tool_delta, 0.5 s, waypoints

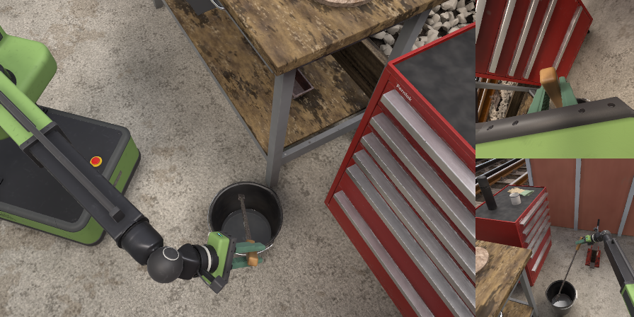R 28 963 258, 76 60 25, -21 59 -78, 22. Camera 1663, -2 88 48, 100 2 0

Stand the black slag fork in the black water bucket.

R430575578500500500478
